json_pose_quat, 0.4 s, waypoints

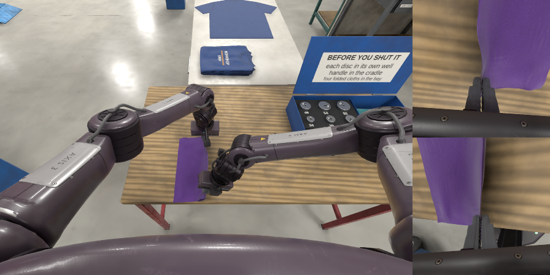R 358 0 46, -1 33 -94, 0 -94 -33, 2. L 591 4 46, 15 0 -99, 0 100 0, 2. Base. Head 0 56. Camera 129 -1 747, 55 0 -83, 0 -100 0
{"right": {"position": [0.358, 0.000, 0.046], "rotation": [0.169, -0.986, -0.002, 0.003], "gripper": 0.002}, "left": {"position": [0.591, 0.004, 0.046], "rotation": [0.074, 0.000, 0.997, 0.001], "gripper": 0.002}, "base": [0.000, 0.000, 0.000], "head": [-0.001, 0.979]}

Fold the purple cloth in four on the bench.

{"right": {"position": [0.353, -0.025, 0.023], "rotation": [0.174, -0.985, 0.001, 0.001], "gripper": 0.003}, "left": {"position": [0.587, -0.023, 0.021], "rotation": [0.079, 0.000, 0.997, -0.001], "gripper": 0.004}}
